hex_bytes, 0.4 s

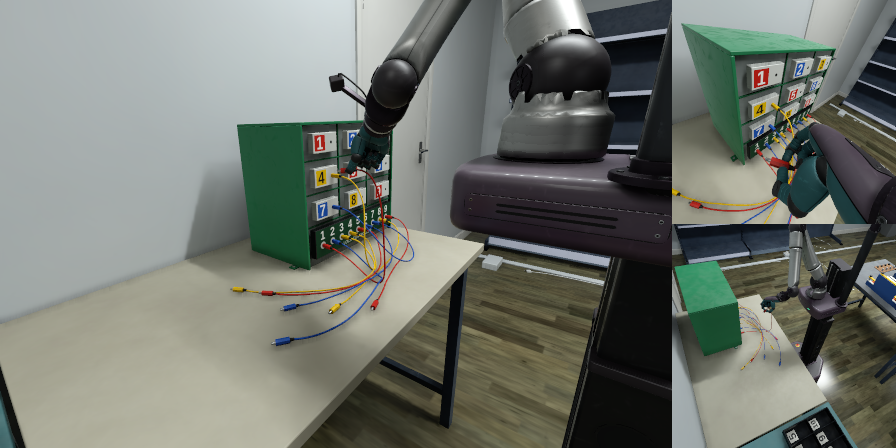R 27 118 734, -42 90 13, 22 -4 97, 2, tips 18 34 106, 18 57 108, 7 45 62, -10 43 56, -22 42 51. Base. Camera 418, -1 31 95, 100 3 0

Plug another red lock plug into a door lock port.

93CCB76C4611897BA2FFF7FA7ED80D7FC81380E8008008008008008007FA80080F800800800
